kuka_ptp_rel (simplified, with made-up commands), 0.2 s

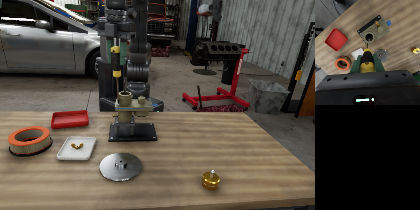R joints 47 19 72 0 89 -156, 319 -374 291, -1 0 -100, 95 32 -1, 32. Torso joints 385. Base. Camera 863 -846 439, -56 73 -39, 77 63 7

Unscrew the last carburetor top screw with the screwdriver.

PTP_REL {A1 0.25, A2 0.05, A3 -0.10, A4 0.09, A5 0.34, A6 23.68}
GRIP(21.8)
